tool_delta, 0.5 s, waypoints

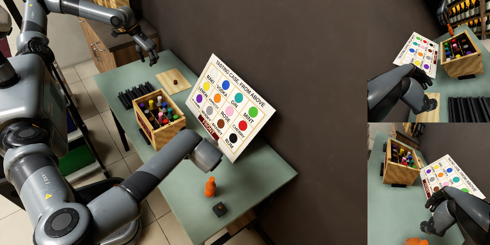R 64 730 435, 1 100 0, 21 0 98, 34, tips 17 21 124, 26 72 125, 6 72 125, -13 40 66. L -180 689 958, 0 100 1, -88 0 48, 34, tips 16 -21 124, 26 -72 124, 6 -72 124, -13 -40 66. Base. Camera 911, 0 77 64, 100 1 0

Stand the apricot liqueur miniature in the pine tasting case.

R457458518500500488501t500499500i500500500m500500500r500500500 L500500501500500500499t500500500i500500500m500500500r500500500 B500500500
